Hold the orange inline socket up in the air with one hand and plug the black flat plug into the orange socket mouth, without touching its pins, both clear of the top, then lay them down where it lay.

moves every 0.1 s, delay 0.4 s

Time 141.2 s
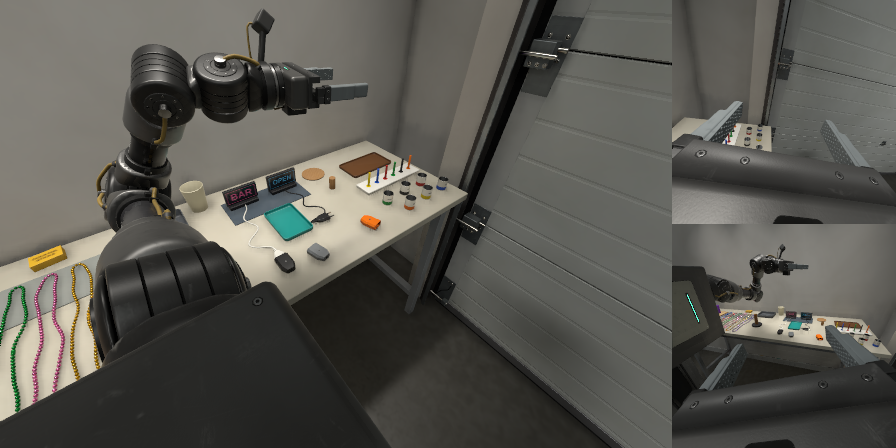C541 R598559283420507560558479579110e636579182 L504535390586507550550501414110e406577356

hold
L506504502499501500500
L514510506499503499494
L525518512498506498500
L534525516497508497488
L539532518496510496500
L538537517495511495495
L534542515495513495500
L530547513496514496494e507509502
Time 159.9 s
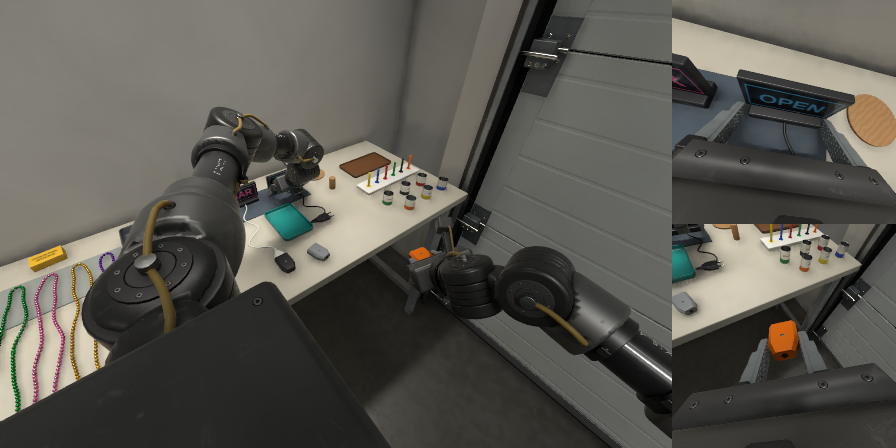C541 R548617356498562578593473524039e597578258 L451640459456568558580500560105e448559378

L521498478500501501500
L519502481
L513506486
L508507491
L503505496
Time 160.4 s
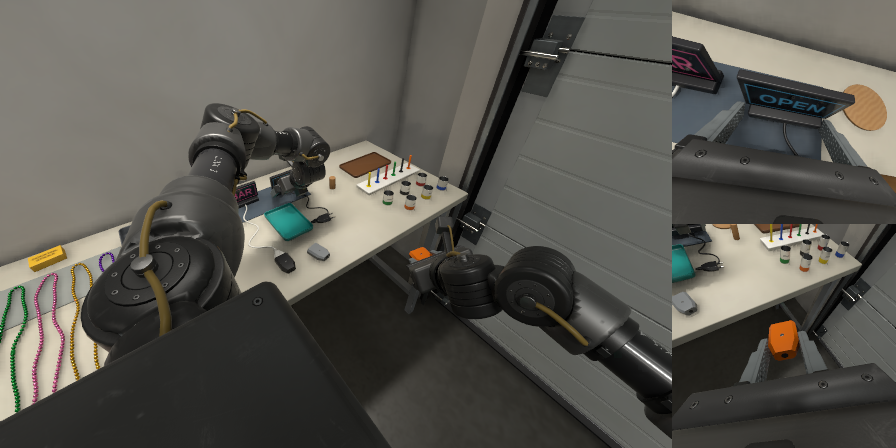C541 R548617356498562578593473524039e597578258 L457638452456569558580500560105e447557378

L501501498
hold
hold
L500499500500500500500
hold
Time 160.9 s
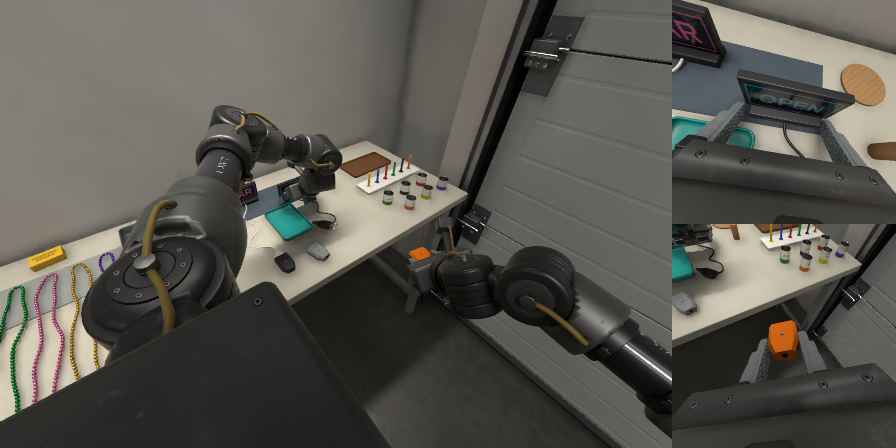C541 R548617356498562578593473524039e597578258 L462640446456568559580500560105e450558379

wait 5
L500499499
L500499499500500500510
hold
hold
hold
L500500500
L502494497
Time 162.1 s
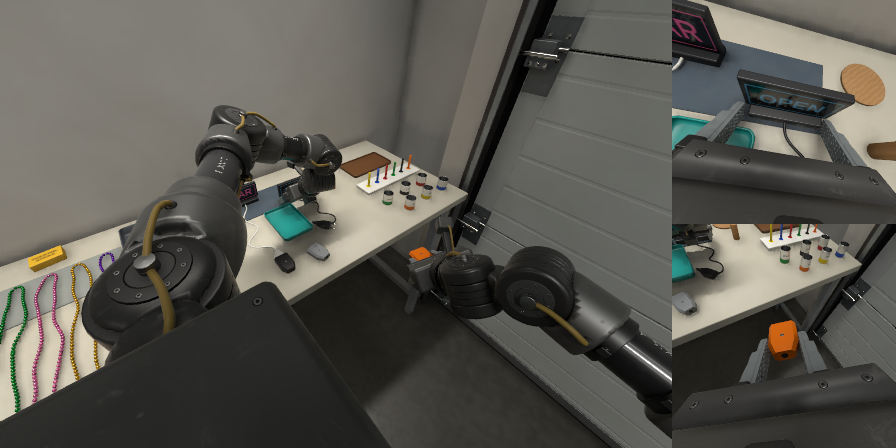C541 R548617356498562578593473524039e597578258 L462640446457568558580500560105e450558379

L505485493
L510472487500501500500
L513462482500502501496e497481498
L514465483500506501500e494479498
L511478486499513501492e483486497
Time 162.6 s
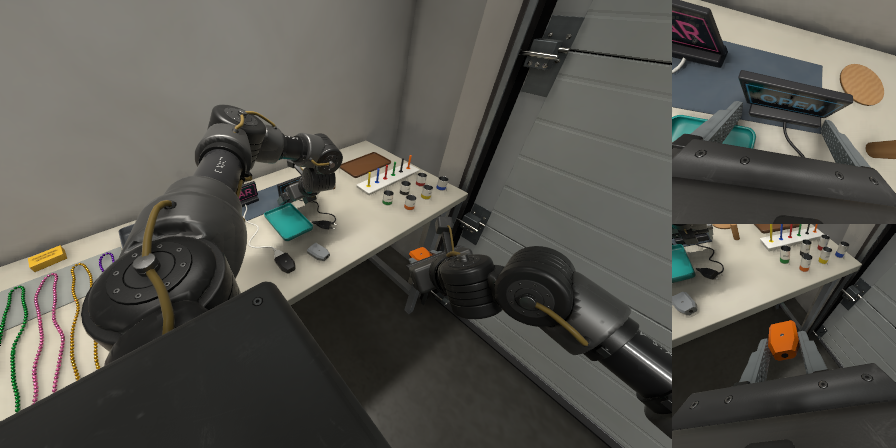C541 R548617356498562578593473524039e597578258 L463639446456568558580500560110e450558379

L508492490498518501500e472495494
L506499493498520501497
L506501494498520501500
L506501494499520501497
L507500494499520501500
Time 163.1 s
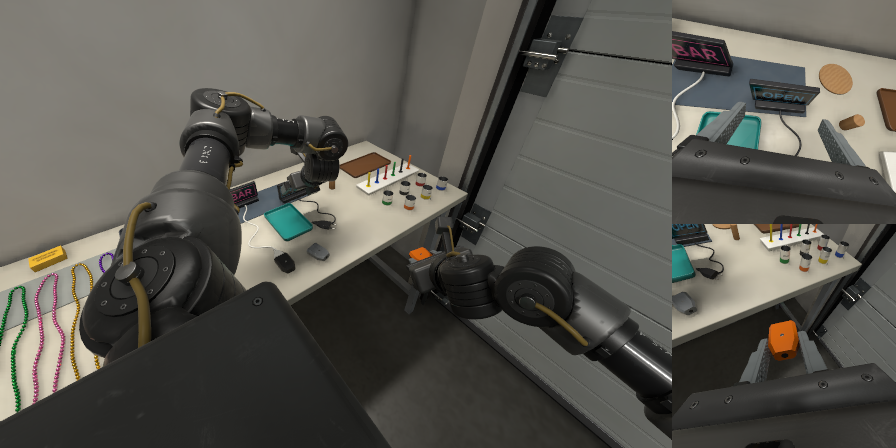C541 R547617356498562578593473524039e596578258 L469625438464569563587501549102e445550378

L506500494498520501497
L505501494498519501500
L505501494498520501497
L506501494499520501500
L506500494499520500497
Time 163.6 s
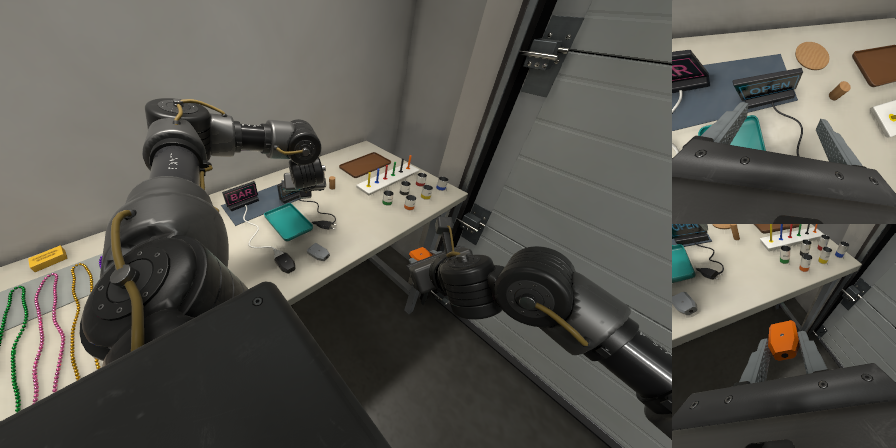C541 R548617356498562578593473524039e597578258 L472625435486570570599504515093e428552373

L506501493498520500500
L505501493498520501497
L505501493498520501500
L505501493498520501500
L505501493498520501500e486510488
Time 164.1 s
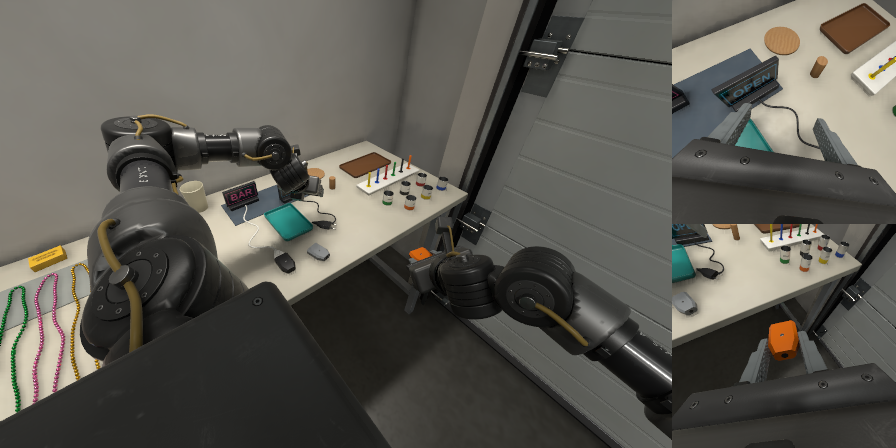C541 R548617356498562578593473524039e597578258 L475626432509572569598506481087e413557365

L506501492499520500495e487509489
L505501492499520500500
L504501492498520501497
L505500492498520501500
L505501492498520501497
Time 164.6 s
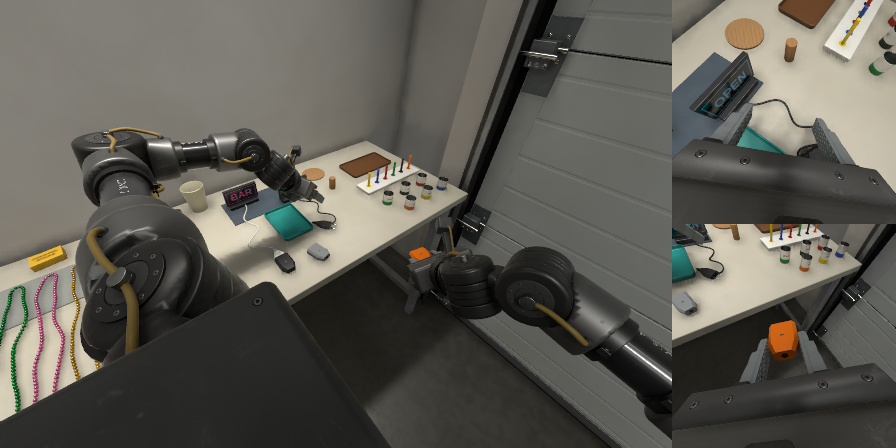C541 R548617356498562578593473524039e597578258 L478626429530575559585507448079e404560358

L504501492498520501500
L504501491498520501497
L504500491498519501500
L504500491498519501497
L504501491498520501500
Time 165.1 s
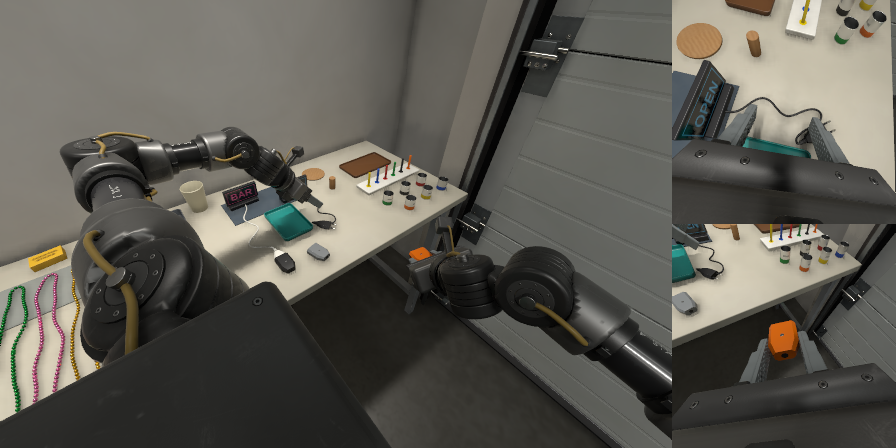C541 R548617356498562578593473524039e597578258 L480627425548577543561506421073e401562355

L504501490499520501497
L503501490499520501500
L503500490498520501496
L503501490498519502500
L503501490498520502497
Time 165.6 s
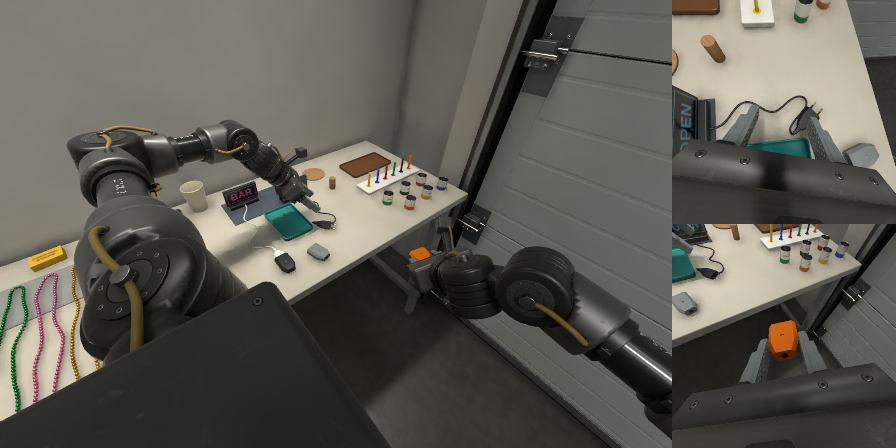C541 R548617356498562578593473523039e597578258 L482627420558579522530504405064e403560357

L503501490498519501500
L503501490498518501489
L503504491499514501500
L504508494499509501500
L503508496
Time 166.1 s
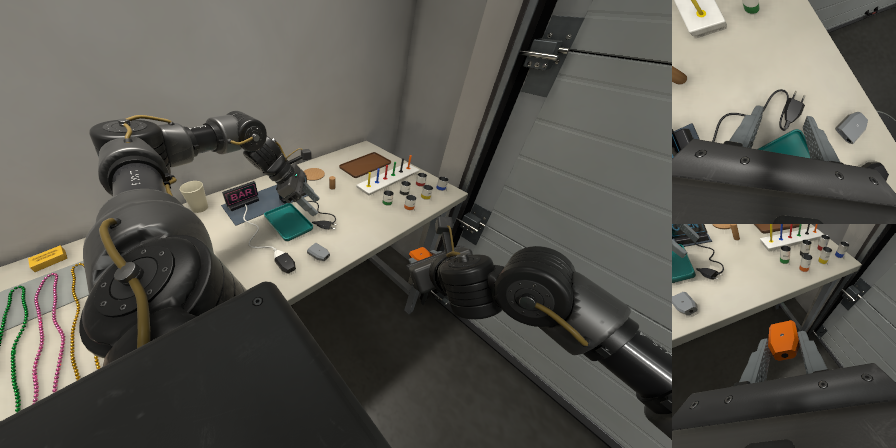C541 R548617356498562578593473523039e597578258 L484628415560580498495502400057e410557362

L503504499500501500500
L501501500
hold
hold
L500501499501500503500
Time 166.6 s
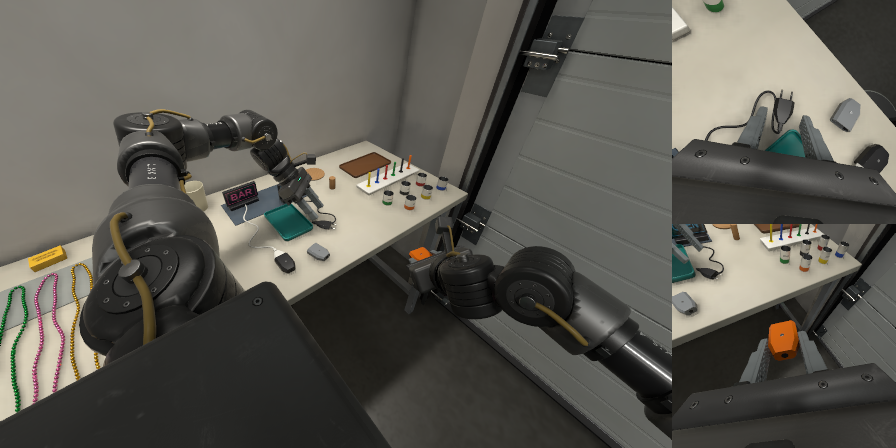C541 R548617356498562578593473524039e597578258 L485631412557581487478500403046e417556367

L501503499502500507500
L502504499503500511500
L502505499503500513500
L502506498503501515500
L502507498504500517500e520491509
L502506499505500517500e521489509
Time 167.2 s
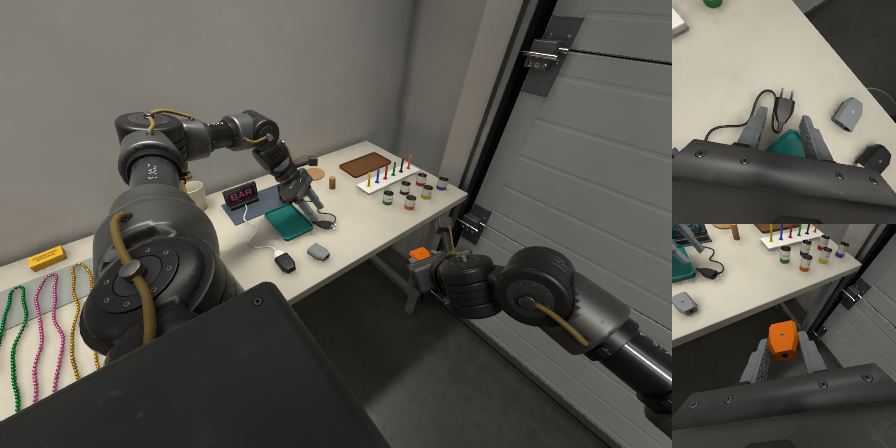C541 R548617356498562578593473524039e597578258 L486632412554583488478500403046e418556367

L502506499505500516500
L501509499503500514500
L502513499502500511500
L502516499
L502515499
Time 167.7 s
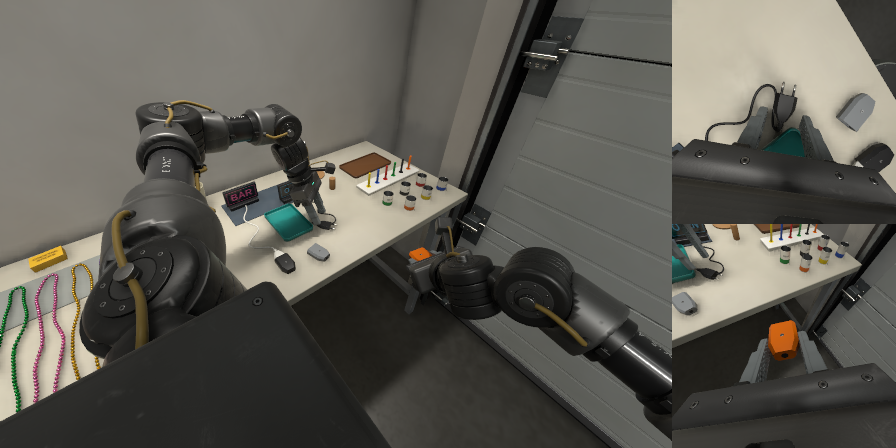C541 R548617356498562578593473523039e597578258 L487635412530595493477500403046e426553372

L500509499
L500503500
hold
hold
L500500499500500500460
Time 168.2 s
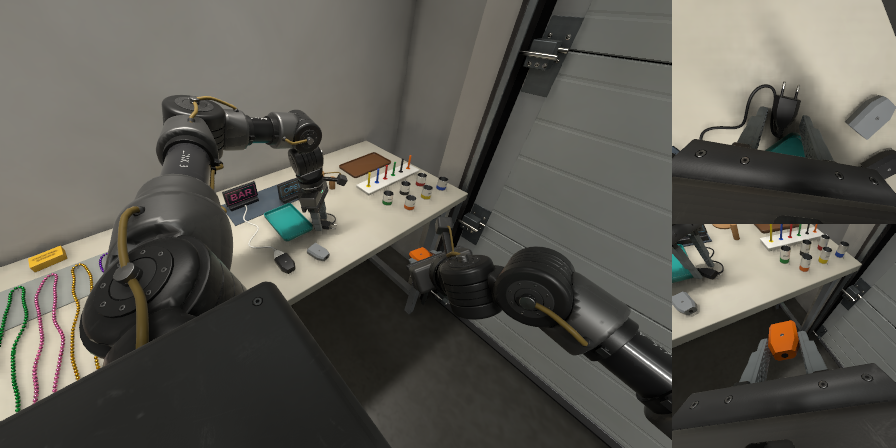C541 R548617356498562578593473524039e596578258 L487641411515599496477500403046e434552375

L500500499500500500460
L500499500500500500460
L500499500500500500490
L500499500500500500490
L500500499500500500490
hold
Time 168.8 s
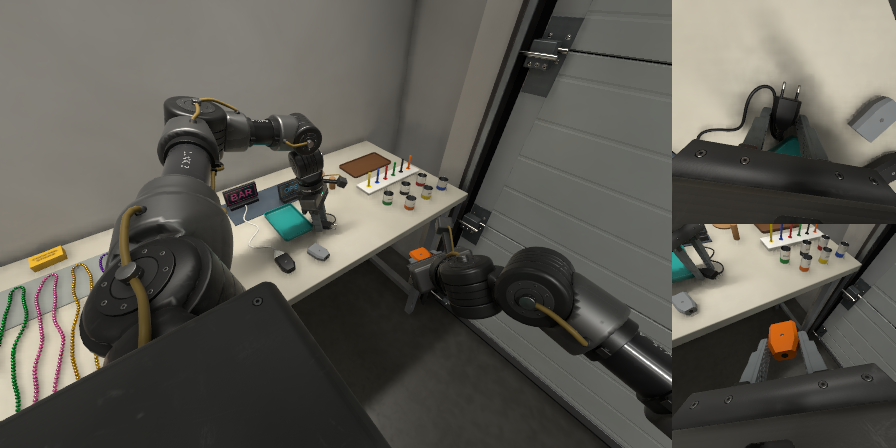C541 R548617356498562578593473524039e597578258 L488642411516599496477500403034e434552375

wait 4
R495500502502498501500 L500490500
R490501505503496502500 L500479500
R485502507504494502500 L501469498501503500500
R480502509505492502500 L502466495502507499500
R475503511507490503500 L503475493503512497500
R473503513507489503500 L503487491504515496500
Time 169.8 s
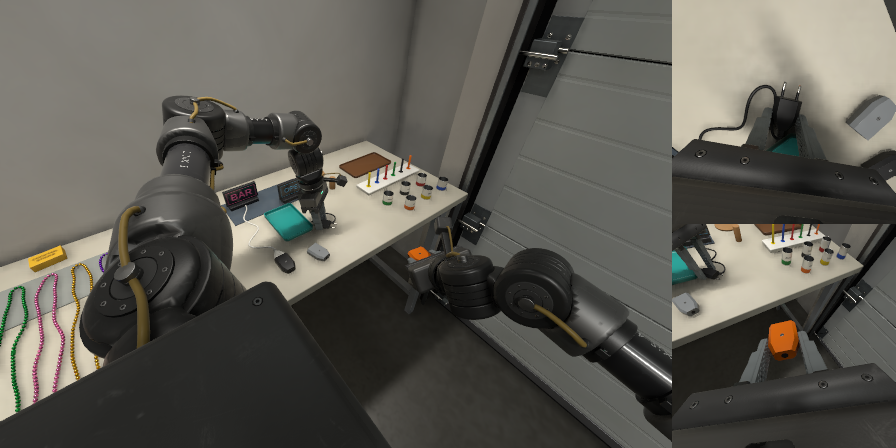C541 R546617356496561579593473525039e597578258 L487640411516599496477500403034e434552375

R472503513508488503500 L504494490504517496500
R472502513508488504500 L504495490504517496500
R472503513508488504500 L504495490504517496500
R472503513508489503500 L504495490505517496500
R473502512508489503500 L504495489505517496500
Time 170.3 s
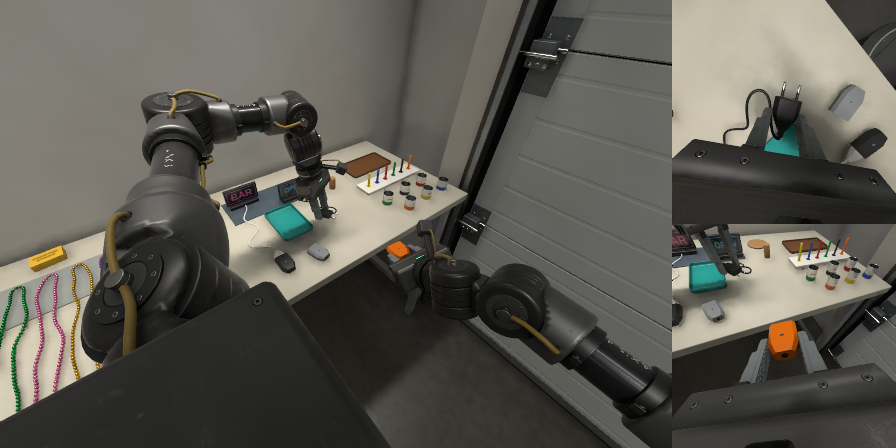C541 R535619362481553583589474537039e594582259 L489628408519598498460506408034e429550373

R473502511507489503500 L504495489504517495500
R477502510507490503500 L503495490504516496500
R479502509506491503500 L503495491503515496500
R485502506504494502500 L502497493502511497500
R490501504503496501500 L502498495502508498500
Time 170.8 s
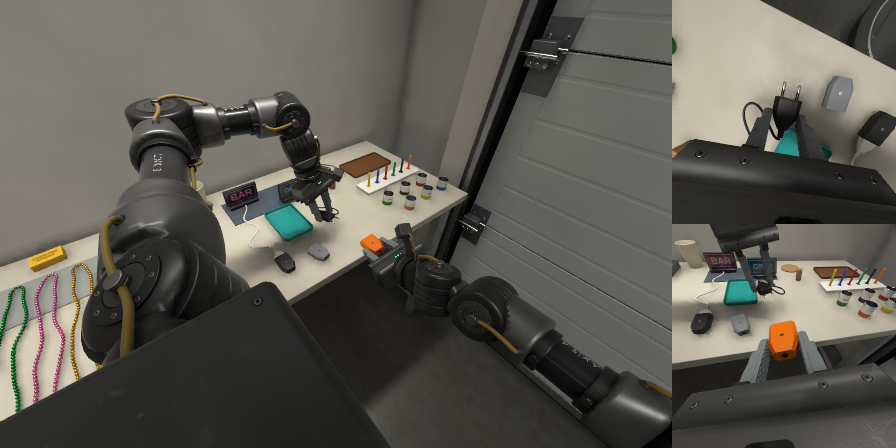C541 R521620369462540583582473551039e588586261 L491626403526597500436517425034e424551370

R494500502
hold
L500499499
hold
R501500500500499500500
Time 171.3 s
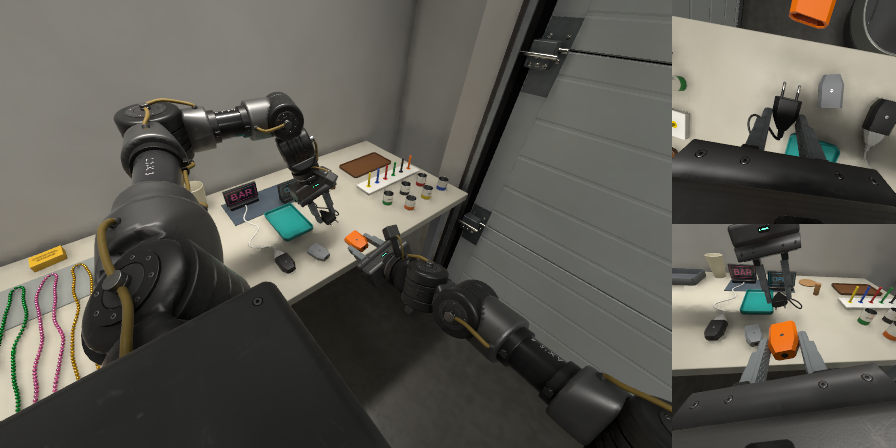C541 R512621372451532581577472558039e581589263 L492624400531595499423524441034e420552368

hold
hold
hold
L505499493500501499500
L510498486499501498500
R500499499 L514498480499501496500
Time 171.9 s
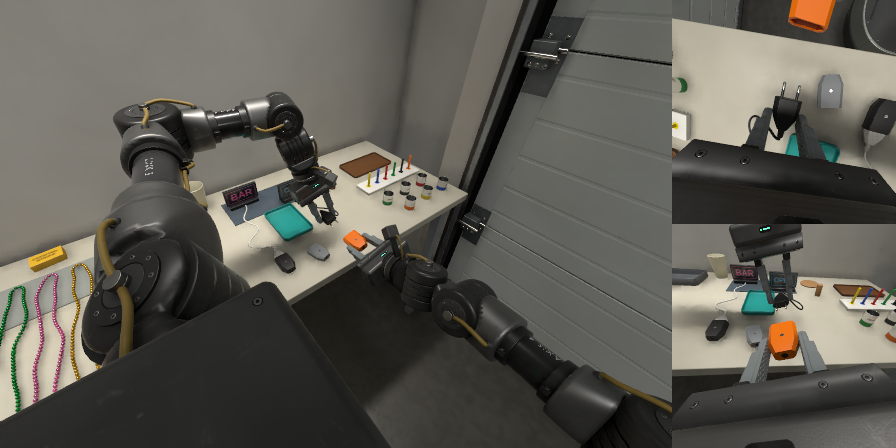C541 R512621372450532580576472559039e580589263 L492624400531595499423524441034e420552368

L516497478498501496500
L514497480498501496500
L511498485
L506499491499500498500
hold
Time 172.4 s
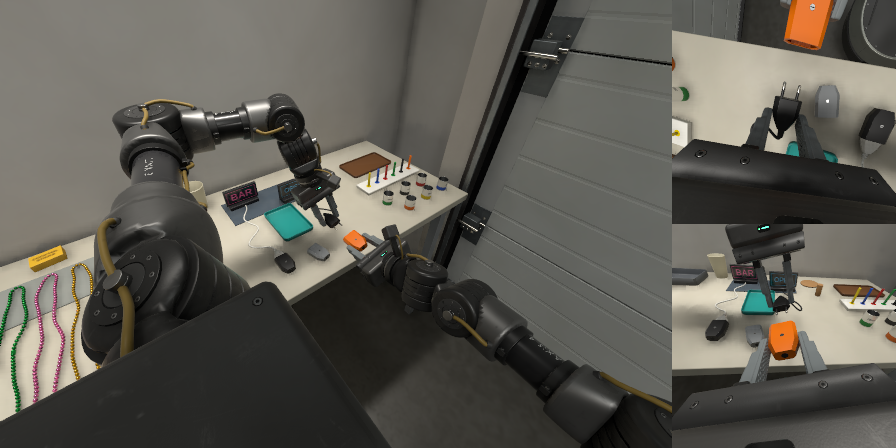C541 R512621372450532580576472559039e580589263 L495624395533594498423526442034e419553368

hold
hold
L503500495500500501500
L506501490499499503500
L508500488
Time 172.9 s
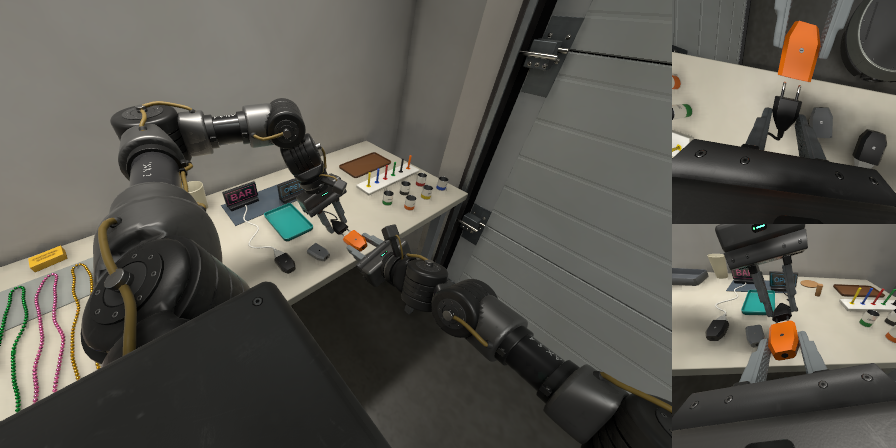C541 R512621372450532580576472559039e580589263 L500623389537593496424528442034e418553368

L509499488
L508498489
L506498490
L506499492
L506499492
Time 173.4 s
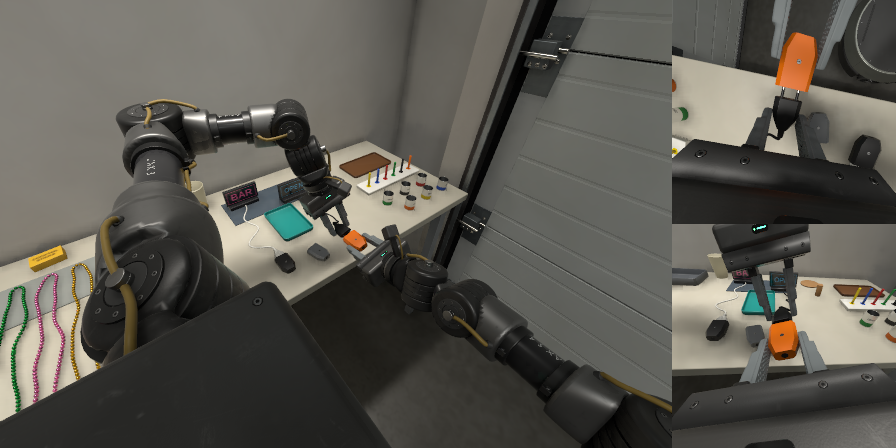C541 R512621372450532580576472559039e580589263 L502623386535594495423525441034e421552369

L505498493
hold
hold
hold
hold
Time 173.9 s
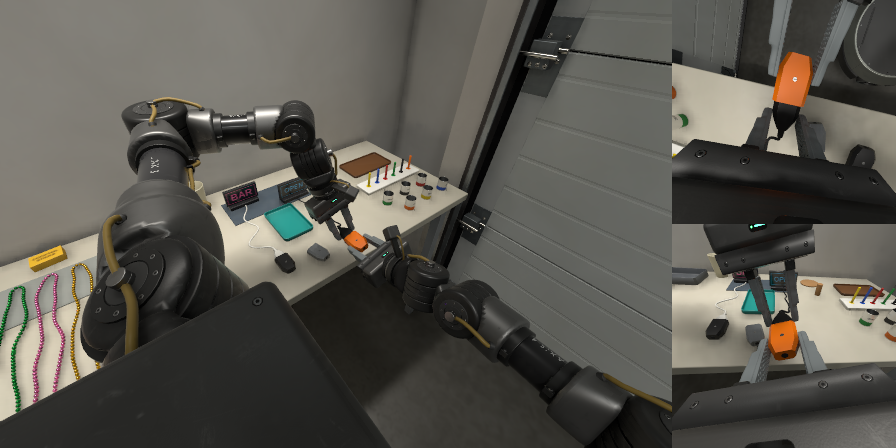C541 R512621372450532580576472559039e581589263 L505623382534594496424525441034e423552370

L500500499
L499500501499501499510
L498500502499501499508
L499500501500500500500
hold
hold
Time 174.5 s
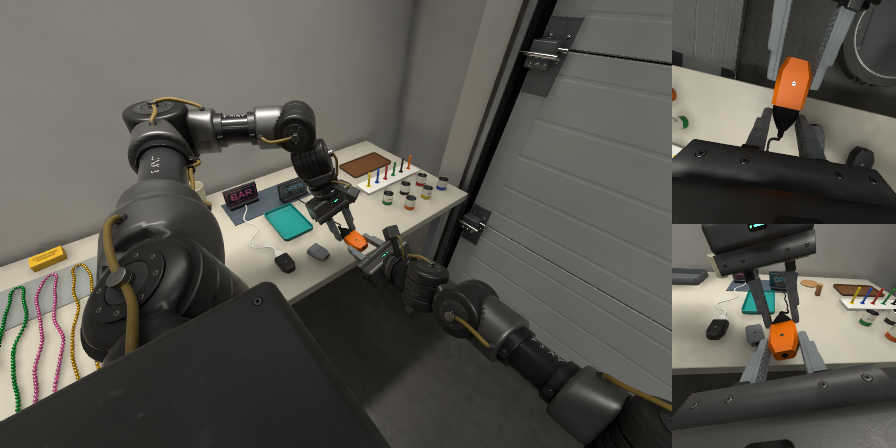C541 R512621372450532580576472559039e580589263 L505623381535594496423525441034e423552370

hold
hold
hold
hold
hold
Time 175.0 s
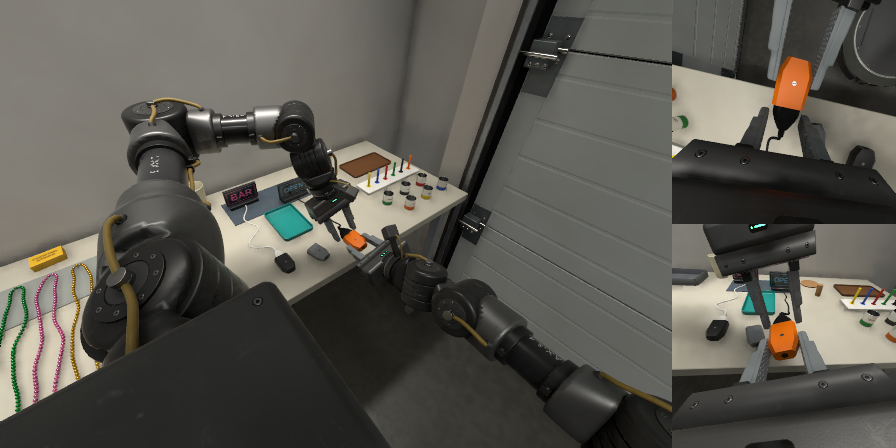C541 R512621372450532580576472559039e580589263 L505623382535594495423525441042e422552370

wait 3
L500499500
hold
hold
L500500500500500500460
L500500500500500500460
L500500500500500500460
L500500499500500500466
hold
R500499499
hold
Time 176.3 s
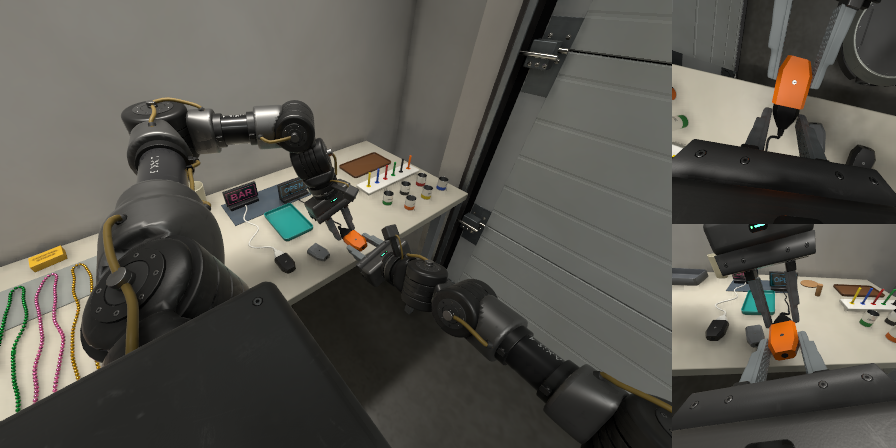C541 R512621372450532580576472559039e580589263 L505623382535594495423525441034e422552370

L500499500
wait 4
L502500497
R501500499500500501500 L504500495
R500499499501500501500 L505499493499501499500e502496500
L506499492
L507498491
R497499502501500501500 L507499490
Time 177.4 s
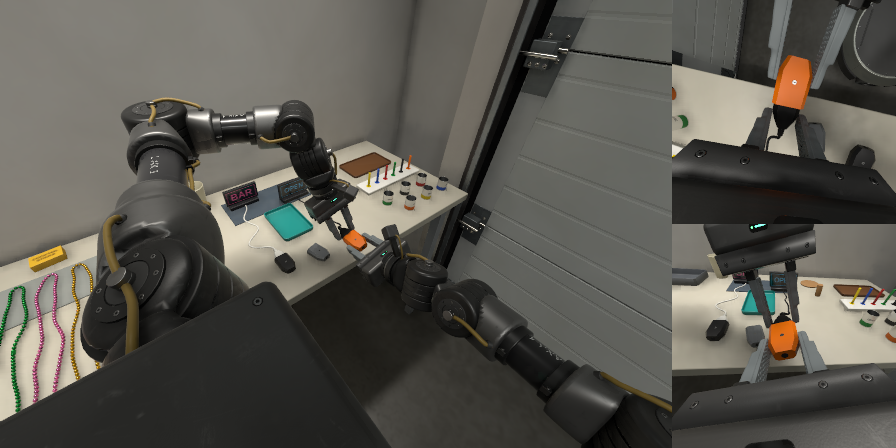C541 R512621372450532580576472559039e580589263 L505623382535594495424525441034e422552370

L508498489
L509498488497502498500
L510498487
R494498506502500501500 L510498487
hold
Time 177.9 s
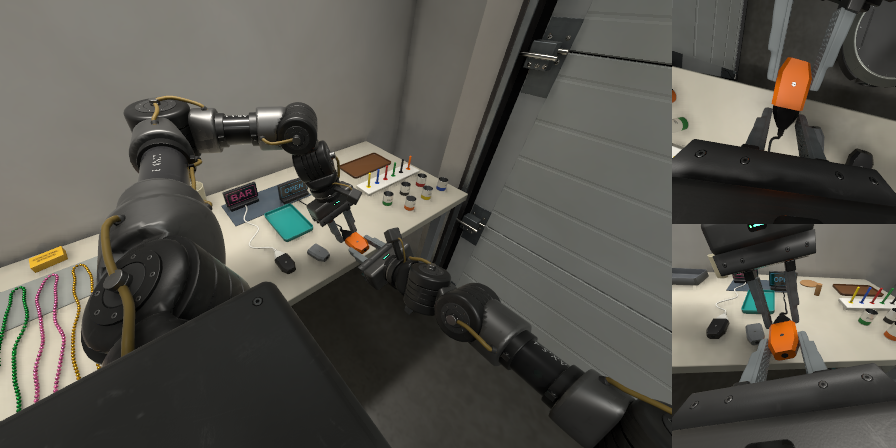C541 R513622371450531581576472558039e582590262 L506624380534594496424525441034e424551370

hold
R493498506501500501500
hold
L506499491
L503499495
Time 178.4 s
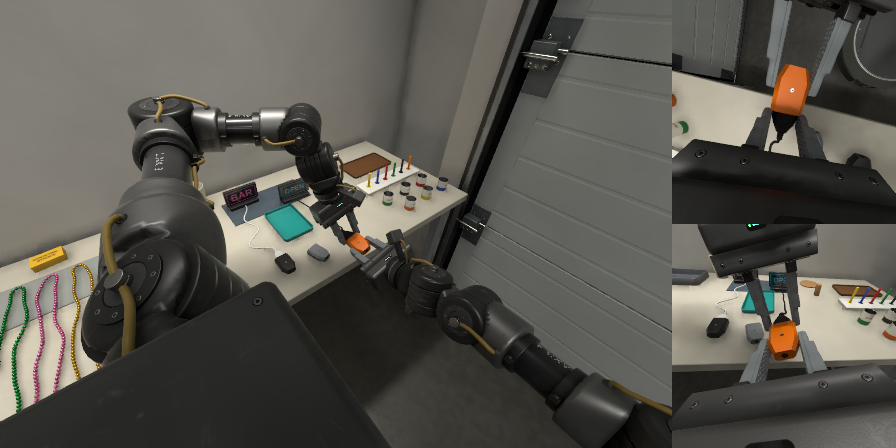C541 R514622371449531581576472558039e582590262 L508623378534594496424525441034e425551371

R493498506500500500500 L496499502499501499500
R493498506499500500500 L493499506
hold
L498501501500500500510
L501500499501500500508
L501500499
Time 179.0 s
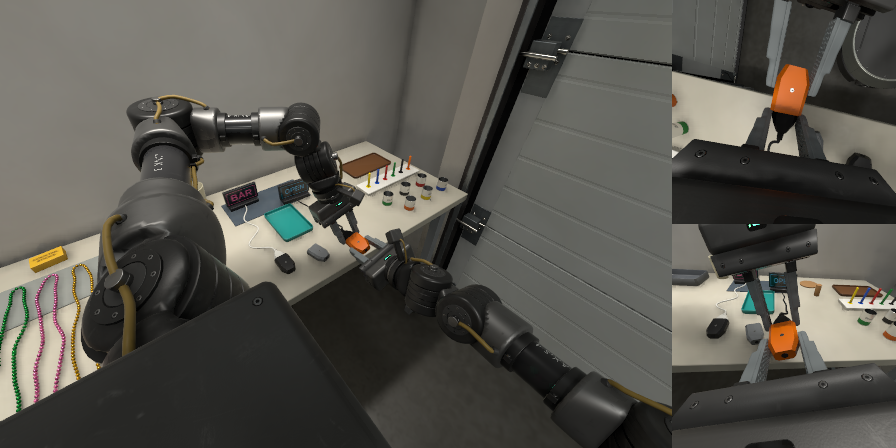C541 R513622371449531581576472558039e581590262 L507623379535594495423525441034e424551371

L500500500500500500500
R500500499 L499500500
hold
hold
hold
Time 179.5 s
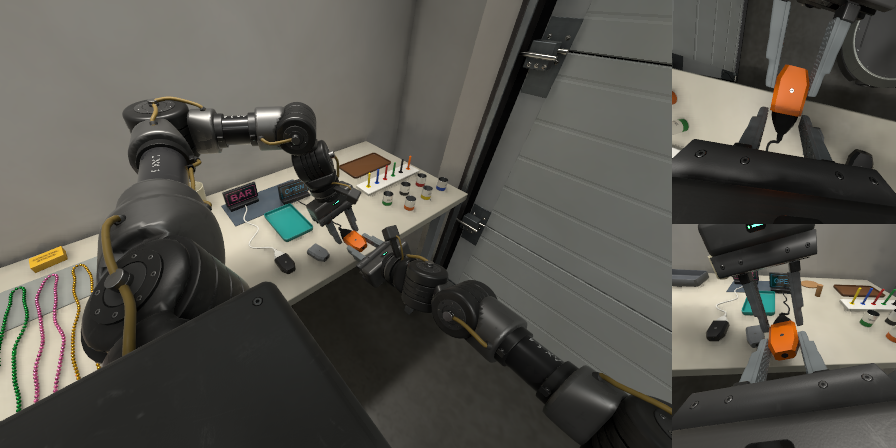C541 R512621372449531580576472559039e580589263 L506623380535594495423526441042e423551370

hold
hold
L497500504501500500500
L495500507502499499500
L496500506
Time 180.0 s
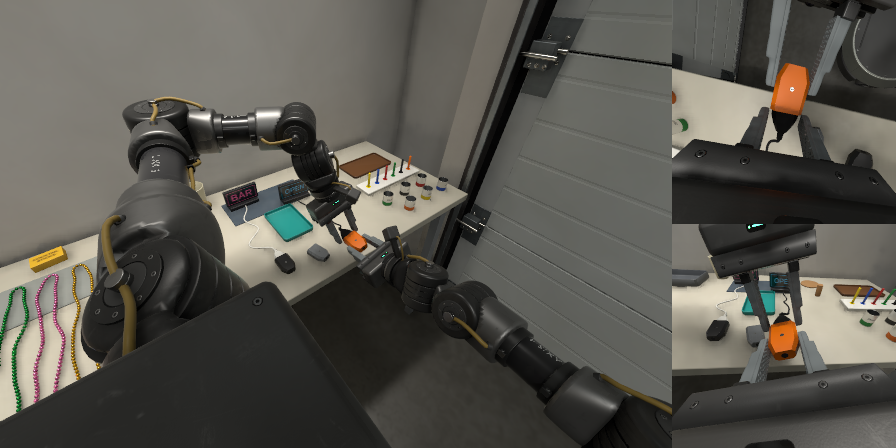C541 R512622372449531580576472559039e580589263 L506623380535594495423526441042e423551370

hold
hold
L501499499500500500460
L500499499500500500460
L500499500500500500460
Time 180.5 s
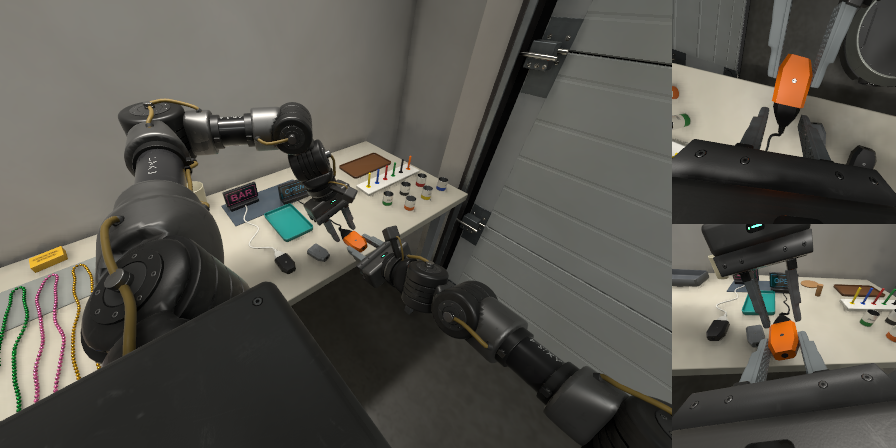C541 R512622372449531580576472559039e580589263 L505623382536593497424527441042e421552369

L500500500500500500468
hold
hold
hold
hold
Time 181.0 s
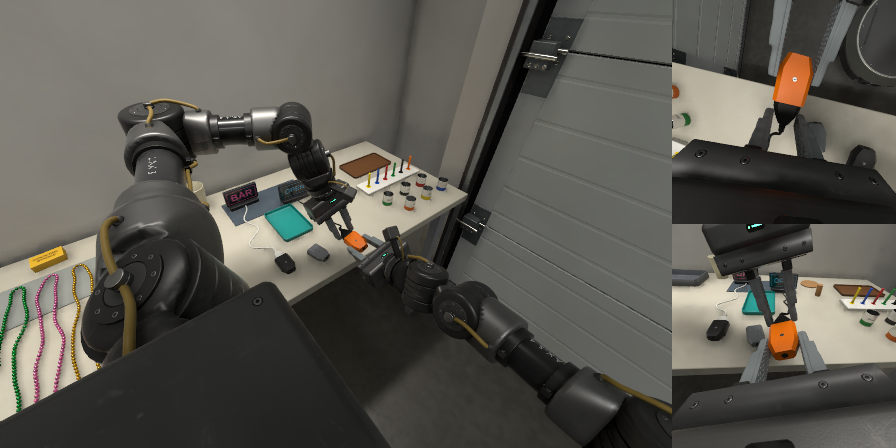C541 R512622372449531580576472559039e580589263 L505623382536593497424527441029e421552369

hold
L503499497
L505499494
R499499501501500500500 L506499492499501499500
L507499491
R496499503501500501500 L508499490
L509498488498502498500
R494498504502500501500 L510498487
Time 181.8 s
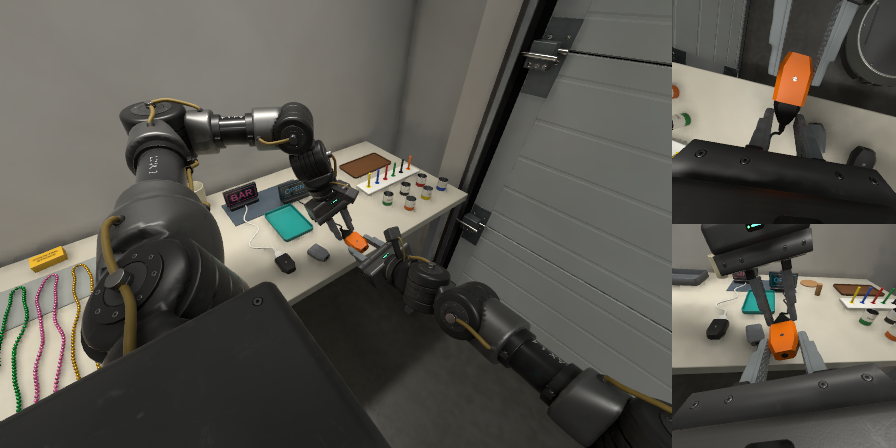C541 R513622371449532580576472559039e581589263 L505623382535594498424527440029e422552369

L510498487497502498500
L509498488
hold
hold
hold
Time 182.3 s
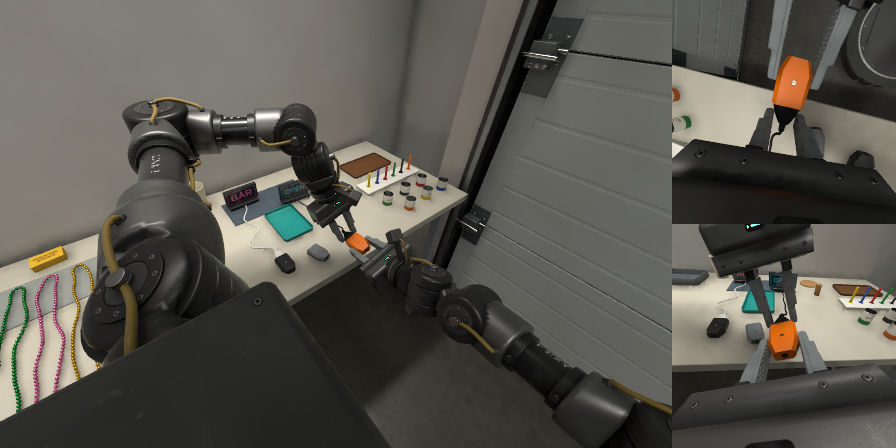C541 R514622371449531581576472558039e582590262 L507623380535594498424527440029e423552370

R492498507500500500500 L500498499498502498500
L494499506
R493499506500500500500 L494500506499501499500
L497500503500500500513
hold
hold
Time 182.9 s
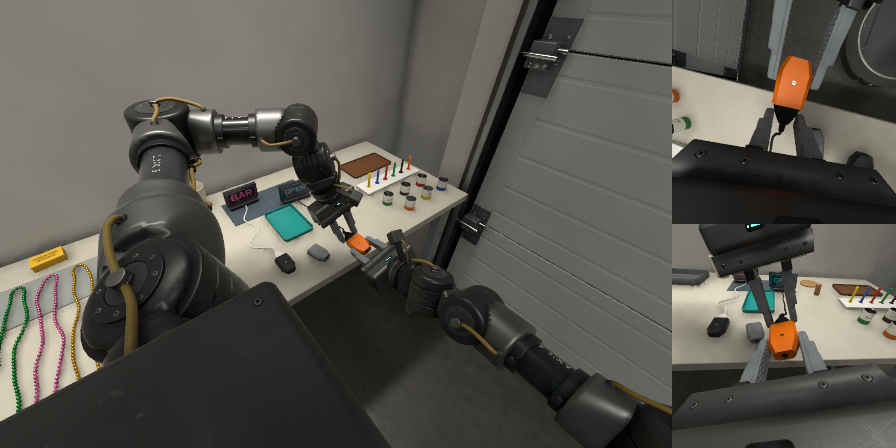C541 R514622370449531580576472559039e582590262 L507623380535594498424527441029e423552370

hold
hold
hold
hold
L500500499
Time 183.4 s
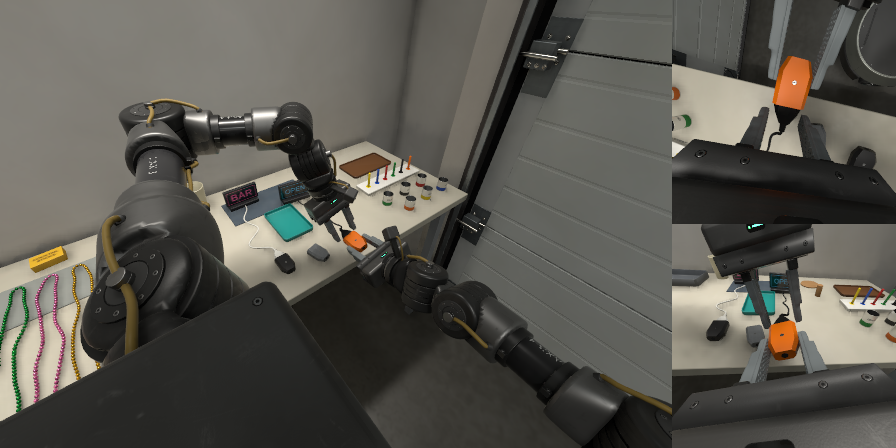C541 R512622372449531580576472559039e580589263 L505623382536593497424527441042e421552369

hold
hold
L502499497
L504499495
L504499495
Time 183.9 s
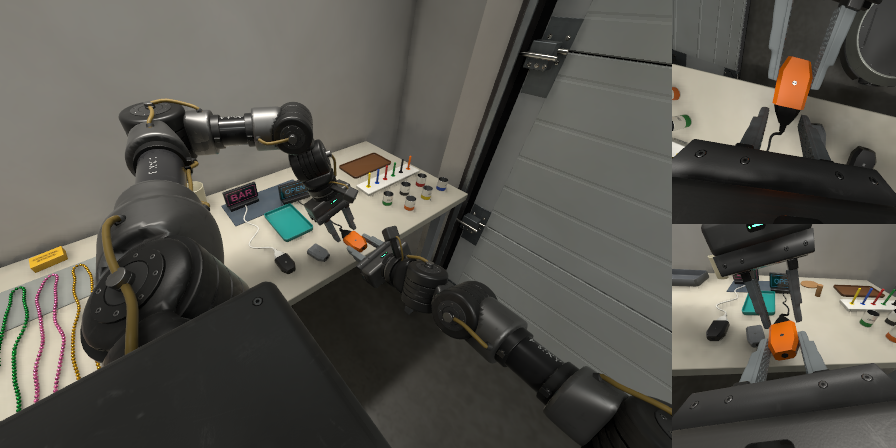C541 R512622372449531580576472559039e580589263 L505623382536593497424527441042e421552369

hold
hold
hold
L500500500500500500460
L500500500500500500460
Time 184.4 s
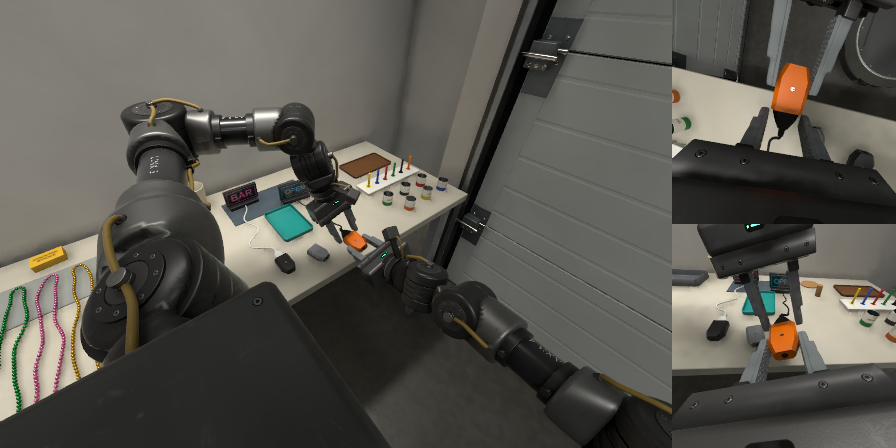C541 R512622372449531580576472559039e580589263 L506623380536593497424527441042e422552370

L500500500500500500460
L500500500500500500464
hold
hold
hold
R500499499500500500500
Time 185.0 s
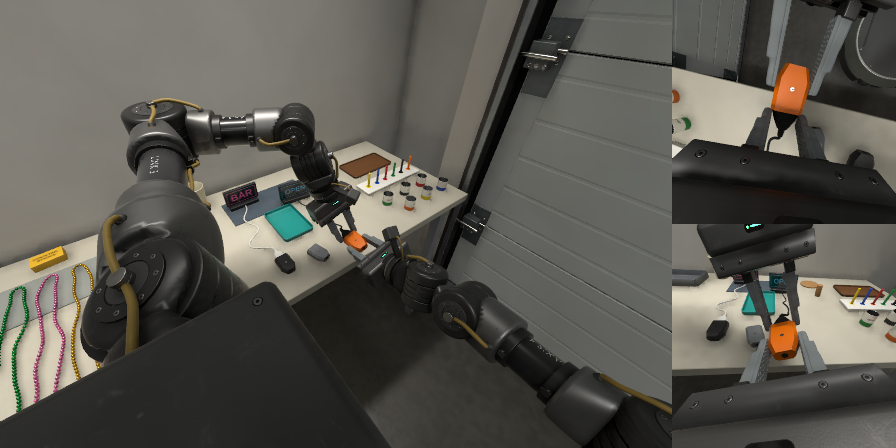C541 R512622372450531580576472559039e580589263 L506623380536593497424527441034e422552370

hold
hold
R500500500
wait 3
L499499501
L498500502
L498500502
L498500502
hold
hold
L500499500
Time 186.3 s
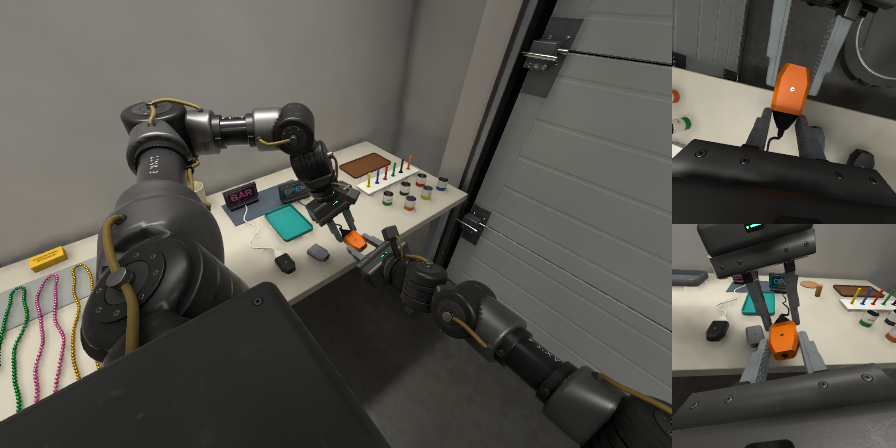C541 R512622372450531581576472558039e580589263 L506623380536593497424527441034e422552370

R502500498500500500517 L501499498
hold
hold
hold
R500498498
R504493492
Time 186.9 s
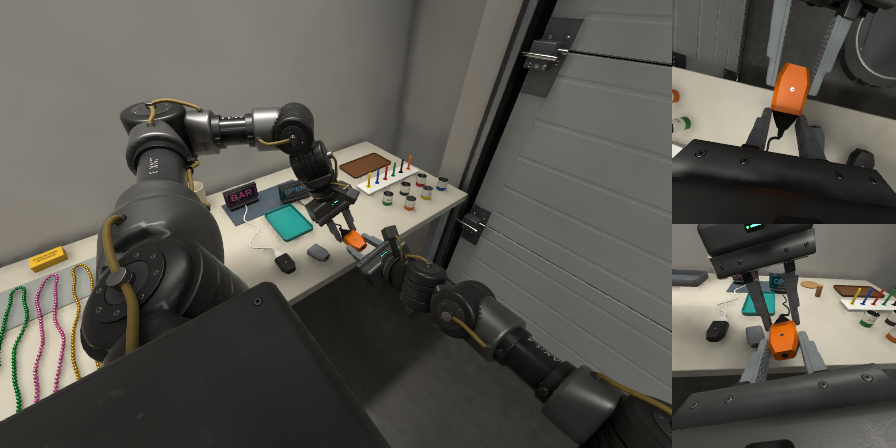C541 R512622372450531581576472558039e580589263 L506623380536593497424527441034e422552369

R509486485500500500504
R514479475
R516475466500500500509 L502500501
R517473459 L503503509499498502500
R516472456500500500507 L506506519498495504500e518492507
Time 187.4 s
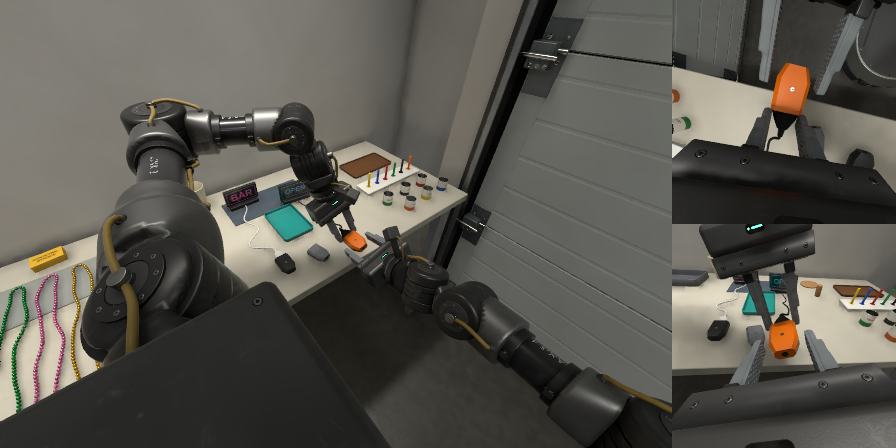C541 R513621371450531581576472558056e582589262 L506623380536593497424527441034e422552369

R515475457 L510511531497492506500
R513477461500499500504 L513513541496490507500
R510481469 L513516546495489509500
R507487478 L514517549495488509500
R504494488 L514517549495488509500
